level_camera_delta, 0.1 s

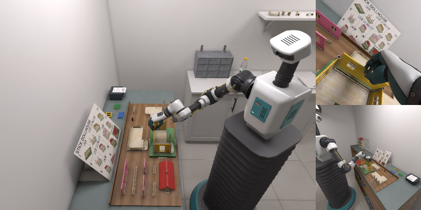R -17 968 932, -17 98 -2, -98 -18 -7, 0, tips 17 44 121, 22 59 124, 4 58 122, -12 67 122, -28 69 109. Base. Camera 1119, 0 63 77, 100 0 0

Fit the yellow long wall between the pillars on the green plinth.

R500519500500500500500t500508496i500496499m500497499r500500500l500500500 B500500500
